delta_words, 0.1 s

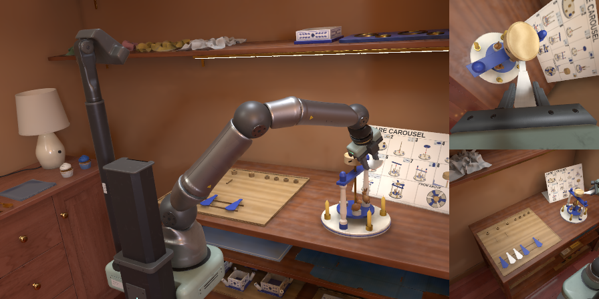R 441 541 1344, 34 85 41, 80 -49 35, 36. Camera 1594, -3 32 95, 100 10 0

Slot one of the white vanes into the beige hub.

R left 3 down 1 away 9 close 36
